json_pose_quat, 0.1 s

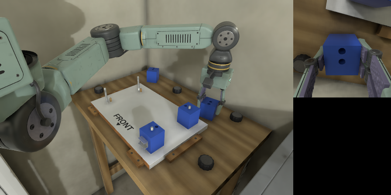R 653 -308 41, 0 0 -100, 23 97 0, 49. Base. Camera 101 -323 410, 76 36 -54, 42 -91 -2
{"arm": {"position": [0.653, -0.308, 0.041], "rotation": [0.001, 0.116, 0.993, 0.000], "gripper": 0.049}, "base": [0.000, 0.000, 0.000]}

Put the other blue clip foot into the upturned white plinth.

{"arm": {"position": [0.652, -0.303, 0.065], "rotation": [0.001, 0.095, 0.996, 0.000], "gripper": 0.040}}
